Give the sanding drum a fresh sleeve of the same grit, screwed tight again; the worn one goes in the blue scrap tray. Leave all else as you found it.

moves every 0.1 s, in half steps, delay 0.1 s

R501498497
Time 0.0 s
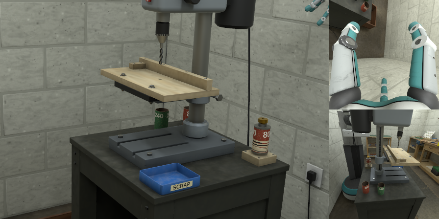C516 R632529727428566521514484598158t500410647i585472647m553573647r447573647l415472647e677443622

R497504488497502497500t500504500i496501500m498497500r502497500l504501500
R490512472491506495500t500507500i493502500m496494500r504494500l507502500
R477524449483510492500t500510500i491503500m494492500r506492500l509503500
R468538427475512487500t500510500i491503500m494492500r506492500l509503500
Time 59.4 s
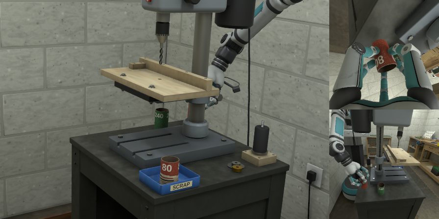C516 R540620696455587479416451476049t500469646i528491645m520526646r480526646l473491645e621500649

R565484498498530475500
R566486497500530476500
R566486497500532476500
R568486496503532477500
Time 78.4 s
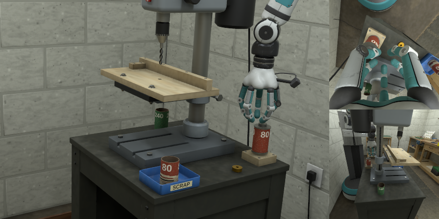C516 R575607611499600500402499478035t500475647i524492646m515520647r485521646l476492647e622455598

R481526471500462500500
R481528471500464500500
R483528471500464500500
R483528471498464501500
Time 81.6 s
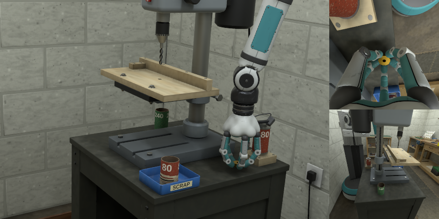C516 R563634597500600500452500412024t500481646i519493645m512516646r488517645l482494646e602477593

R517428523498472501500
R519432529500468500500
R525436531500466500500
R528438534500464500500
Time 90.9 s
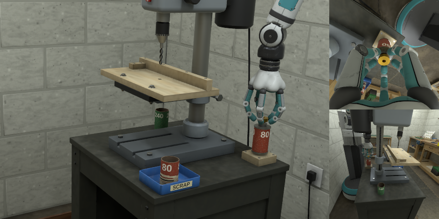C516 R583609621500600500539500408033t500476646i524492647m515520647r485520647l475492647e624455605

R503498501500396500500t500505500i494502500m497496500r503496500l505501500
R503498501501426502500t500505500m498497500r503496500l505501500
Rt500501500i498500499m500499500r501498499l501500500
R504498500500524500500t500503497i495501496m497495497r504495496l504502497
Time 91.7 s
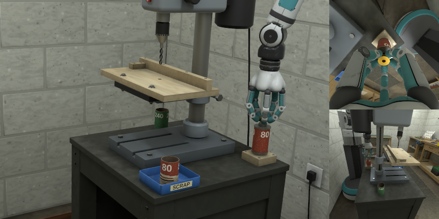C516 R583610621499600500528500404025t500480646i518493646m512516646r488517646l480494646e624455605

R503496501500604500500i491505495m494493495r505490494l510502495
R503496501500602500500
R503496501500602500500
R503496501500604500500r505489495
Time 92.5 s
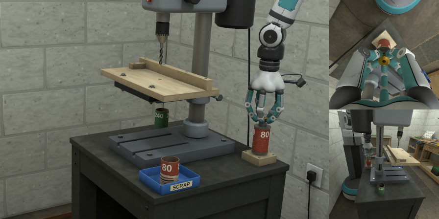C516 R583610621500600501405500467024t500480646i518494646m511516645r488517646l481494645e624455605

R503496501500606500500
R503496503500606500500
R503496503500608500500
R503496503500608500500r504489494l509501496
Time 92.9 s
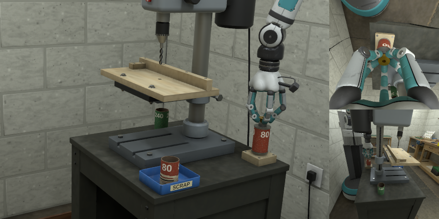C516 R583610621500600501410500544024t500480646i518494646m512516645r488517646l481494645e624455605

R503496503500608500500
R503496501500606500500
R504496500500606500500
R505496502500608500500
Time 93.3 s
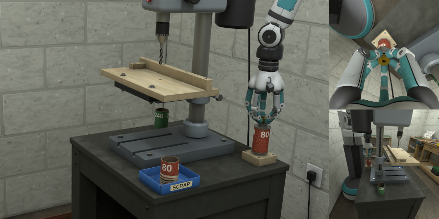C516 R583610621501600500467500595024t500480646i518494646m511516645r488517646l481493646e624455605

R505496502500608500500
R504496500500608500500t500508496i492505496
R504496500500608500500
R504496500500608500500
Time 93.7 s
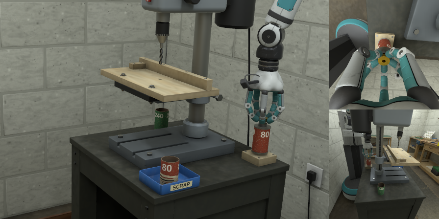C516 R583610621501600499545500589024t500480646i518494646m511516645r488517646l481493646e624455605

R504498500500606500500
R504496500500606500500
R504496500500608500500t500506497i494503497m496495497r503492496l506501497
R504498500502608499500t500502499i498501499m499498499r501498499l502500499
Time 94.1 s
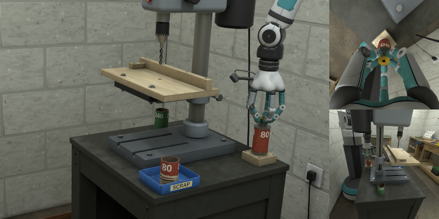C516 R583610621500600499595500532024t500480646i518494646m511516645r488517646l481493646e624455605

R504496500502600499500t500499500i501500500m500501500r500501500l499500500
R504496498500564500500m501501500
Rt500499500i501500500r499500500
R503498501i501501500m501501500r499500500l499499500
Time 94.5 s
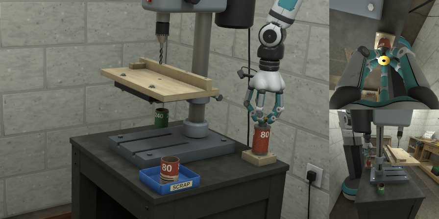C516 R583610621500600499599500484027t500478646i520492646m512517645r488518646l479493646e624455605

Rt500497500i503500500m502503500r497502500l497499500
Rt500495500i507499500m503505501r497504500l495498500
Rt500495500m503505501r497504500
Ri504499500l496499501
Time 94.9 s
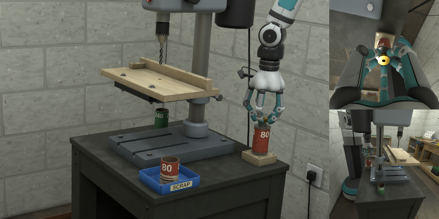C516 R583610621500600499599500484036t500473646i525492646m515521646r485521646l475492646e624455605

R502498499500494500500m502502500r499502500
R502498499500484500500m501501500
R503498501500460500500
R503498501501426502500
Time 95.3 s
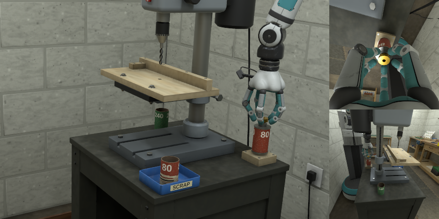C516 R583610621501600499600499499040t500472646i527491646m516523646r484523646l473491647e624455605

R503498501501402502500
R503498501500392500500
R503498501500390500500
R502498499500390500500
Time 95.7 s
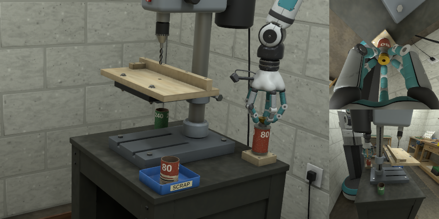C516 R583610621500600500573500568040t500472646i527491646m516523646r484523646l473491647e624455605

R502498499500390500500
R502498499500390500500
R503500501500390500500
R503498501500390500500
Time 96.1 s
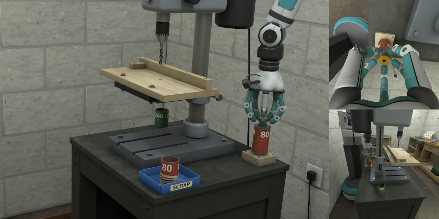C516 R583610621501600500501500600040t500472646i527491646m516523646r484523646l473491647e624455605

R503498501500390500500
R503498501500390500500
R503498501500390500500
R504498498500392500500
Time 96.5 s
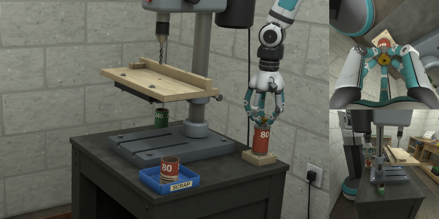C516 R583610621500600501428500570040t500472646i527491646m516523646r484523646l473491647e624455605

R504498498500394500500
R503498501500394500500
R503498501500394500500
R503498501500396500500
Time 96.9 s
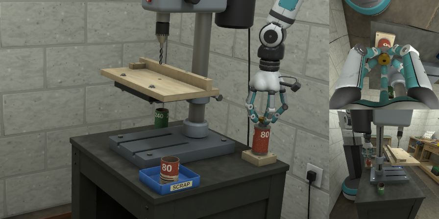C516 R583610621500600501400500499040t500472646i527491646m516523646r484523646l473491647e624455605

R503500501500396500500
R503500501500396500500
R502498499500394500500
R502498499500394500500
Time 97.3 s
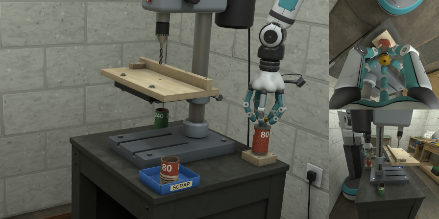C516 R583610621500600500429500429040t500472646i527491646m516523646r484523646l473491647e624455605

R503498501500394500500
R504498500500396500500
R504498500501396502500l501501500
R503498501501394502500t500504500i496501500m498497500r502497500l505502500
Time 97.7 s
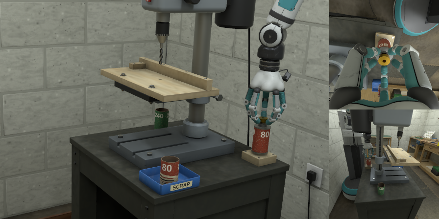C516 R583610621499600500499500400040t500472646i527491646m516523646r484523646l473491647e624455605

R503498501500394500500m496494500r504494500
R503498501500396500500t500504500i496501500m498497500r502496500l505502499
R503498501500396500500t500504500i496501500m497496500r503496500l506502500
R502498499500422500500t500504500i496501500m497496500r503496500
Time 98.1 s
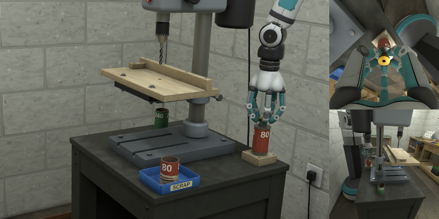C516 R583610621500600499569500428030t500477646i523493646m513519646r486519647l479493647e624455605

R502498499500464500500t500504500i496502500l501500500
R503498501500518500500t500501499i498501499m499498499r502498499l503501498
R503500501501568502500t500504497i494502496m496494496r504495496l508504495
R503500501501598502500t500505497i494502496m495494495r504494495l509504495
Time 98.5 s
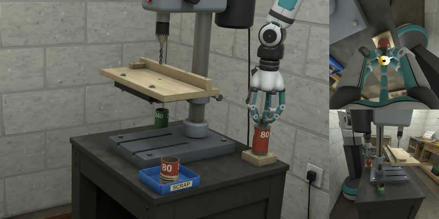C516 R583610621500600500564500423026t500479646i519494646m513517647r488517647l480494647e624455605

R503498501500606500500m495494496r504493496
R503498501500606500500t500506497i493503497m494493495r504491495l510503495
R503496501500606500500t500507497i492503496m493492495r505490495l512503494
R503496501500604500500
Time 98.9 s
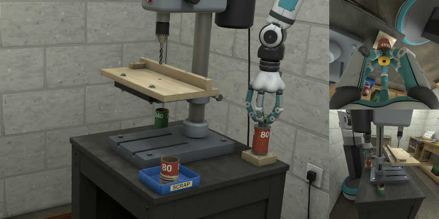C516 R583610621499600500492500400025t500479646i519494645m512516646r489517646l481494646e624455605

R503498501500602500500
R503496501500602500500r504490495l511503495
R503496501500602500500
R503498501500602500500
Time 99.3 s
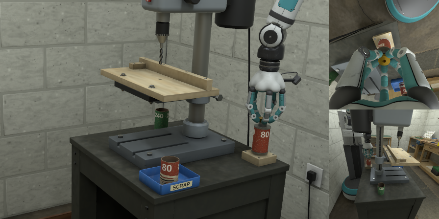C516 R583610621500600501426500433025t500480646i519494645m512517646r489517646l482494646e624455605

R503498501500604500500
R503496501500606500500
R503496501501608502500
R503498501501608502500
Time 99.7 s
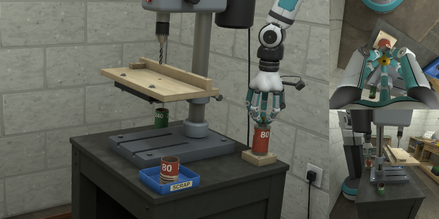C516 R583610621500600501400500504025t500480646i519494645m512517646r489517646l482494646e624455605

R503496501500606500500
R503496501500606500500
R503498501500608500500m492492495r503489495
R503496501500608500500
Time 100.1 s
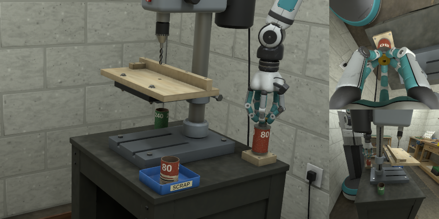C516 R583610621501600501432500574025t500479646i519494645m512516646r489517646l482494646e624455605

R503496501500608500500
R503498501501606502500
R503498501501606502500
R503496501500608500500
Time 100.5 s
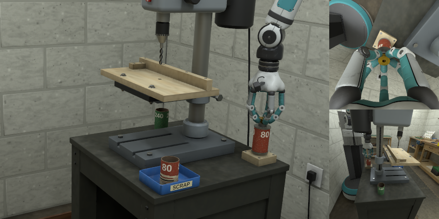C516 R583610621501600500504500600024t500479646i519494645m512516646r488516646l482493646e624455605

R503498501500608500500
R503498501500608500500
R504496500501606502500
R504498500501606502500
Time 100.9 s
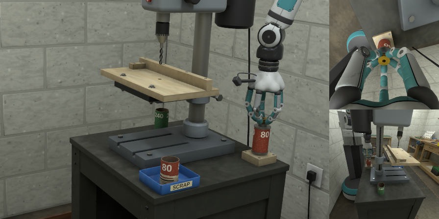C516 R583610621501600499574500567024t500479646i519494645m512516646r488516646l482493646e624455605

R503498501500608500500t500505497i495502497m495494496r503493496l508503496
R503496501500608500500t500502499i498501499m498498499r501497499l503501499
R503498501500602500500t500499500i501500500m500501500r500501500l499500500
R503498501500568500500
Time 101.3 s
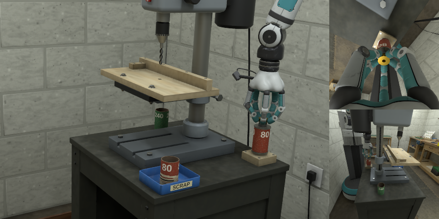C516 R583610621500600499600500496026t500478646i519493645m512517646r488517646l480493647e624455605

Rt500499500i501500500m500501500r499500500
Rt500499500i501500500m501501500r499500500l500499500
Rt500497500i503499500m502502500r497502500l498499500
Rt500495500i506498500m504504500r495505499l493497499
Ri505498501m504504500r496505500l493498499
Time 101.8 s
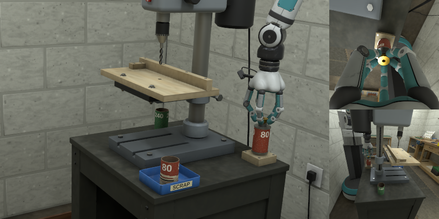C516 R583610621500600499599500484031t500476646i521493645m513519646r486519646l479493647e624455605

Ri504499501l495499500
hold
R504498498500492500500m501501500
R502498499500478500500t500499500i501500500
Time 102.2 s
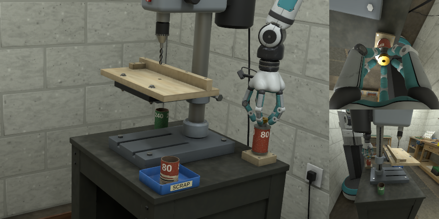C516 R583610621500600499599500485040t500472646i526492646m516522646r483523646l473491647e624455605

R503498501500448500500
R503498501500418500500
R503498501500398500500
R503498501500392500500
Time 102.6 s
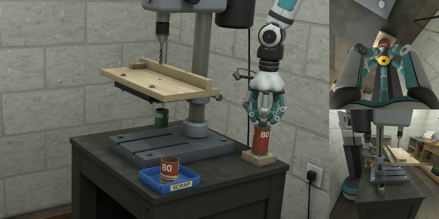C516 R583610621501600499596500530041t500471646i527491646m517523646r483523646l472491647e624455605

R503498501498390501500
R502498499498390501500
R502498499500390500500
R503498501501390502500
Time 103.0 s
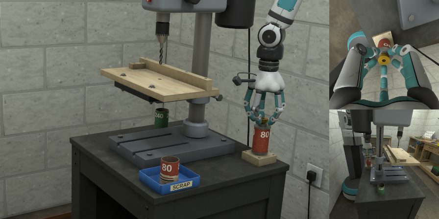C516 R583610621501600500544500590041t500471646i527491646m517523646r483523646l472491647e624456605

R503498501500390500500
R503498501500390500500
R502498499500388500500
R502498499500390500500
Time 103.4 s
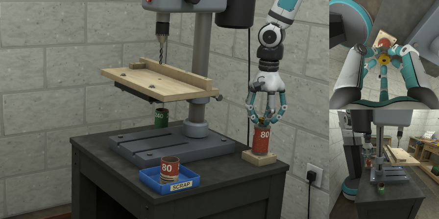C516 R583610621501600500465500594041t500471646i527491646m517523646r483523646l472491647e624455605

R504498500500392500500
R504498500500394500500
R503498501500394500500
R502498499500394500500
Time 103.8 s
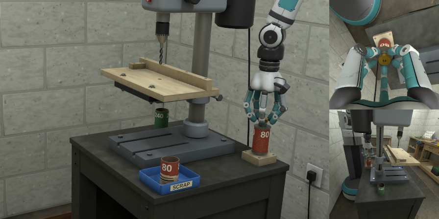C516 R583610621500600501409500541041t500471646i527491646m517523646r483523646l472491647e624455605

R502498499500394500500
R504498500500394500500
R504500500500396500500
R503500501500396500500
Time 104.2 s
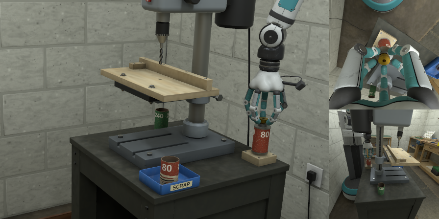C516 R583610621500600501406500465041t500471646i527491646m517523646r483523646l472491647e624455605

R503498501500394500500
R503498501500394500500
R502498499500396500500
R502498499500396500500
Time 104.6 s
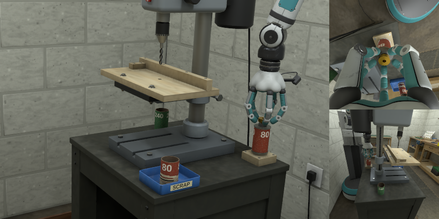C516 R583610621499600500458500409041t500471646i527491646m517523646r483523646l472491647e624455605

R503498501500394500500t500501500i499500500m499499500r501499500l502501500
R503498501500394500500t500505500i495501500m497497500r503496500l505502500
R503498501500396500500t500508500i496501500m495494500r505494500
R503498501500396500500t500504500i496501500m497497500r503497500l505501500
